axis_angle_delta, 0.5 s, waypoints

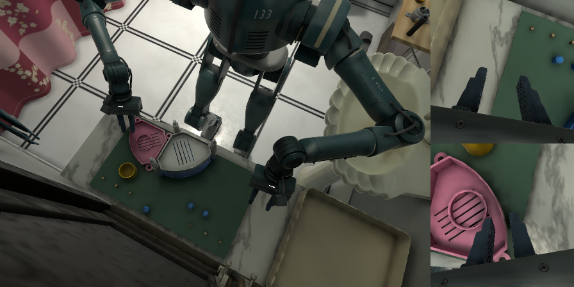R 455 -234 60, 44 20 -88, 41 -91 0, 21. L 498 272 155, 47 4 -88, 9 -100 0, 40. Base. Camera 655 178 899, -33 -13 -94, -45 89 3

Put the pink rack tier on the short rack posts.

right position: 0.1 0.0 -2.7; rotation: -0.76 0.15 -0.63 0.1
left position: 0.0 0.0 0.0
base: 0.0 0.0 0.0
